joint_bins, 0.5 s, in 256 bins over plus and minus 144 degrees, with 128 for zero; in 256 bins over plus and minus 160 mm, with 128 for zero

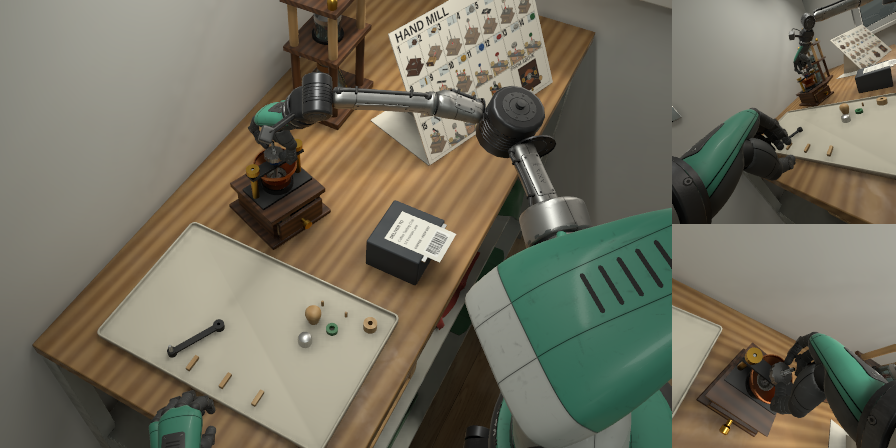R joints 133 65 -111 85 74 -73 49, 619 -433 1016, 0 -1 -100, 88 -47 1, 19, tips 16 23 107, 17 68 108, 6 45 63, -10 42 57, -22 41 51. L joints 66 48 -43 94 115 -57 -35, 564 85 968, 1 -55 -83, -41 76 -51, 16, tips 15 -32 124, 21 -62 125, 4 -62 125, -13 -63 122, -28 -65 109. Torso joints 176. Base. Camera 256 473 2004, 16 -61 -78, -97 -25 -1

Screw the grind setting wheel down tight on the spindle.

124 110 126 109 129 103 171 9 128 128 128 128 128 128 128 128 128 128 129 127 128 128 128 128 128 128 128 128 128 128 42 128 128 128 128 128 128 128 128 128 128 128 128 128 128 128 128 128 128 128
